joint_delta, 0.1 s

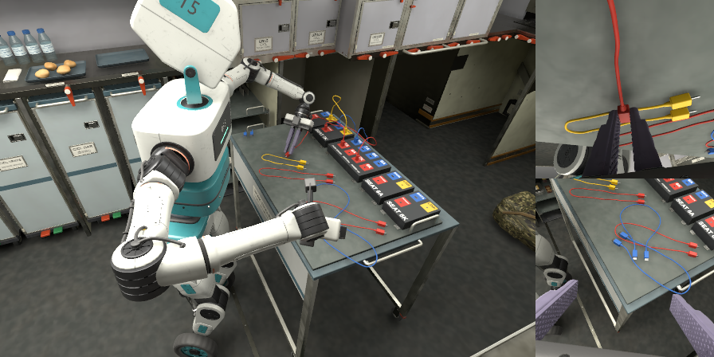R joints 128 71 -124 107 -46 67 120, 429 -228 1068, 6 62 -78, 99 -10 0, 128. L joints 69 79 -96 73 129 -86 -128, 325 438 843, -24 -60 -77, 93 -37 0, 15. Torso joints 383. Base. Camera 387 -817 1728, -10 76 -64, 99 14 1

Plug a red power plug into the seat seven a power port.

L538533534540484449548485 B500500500
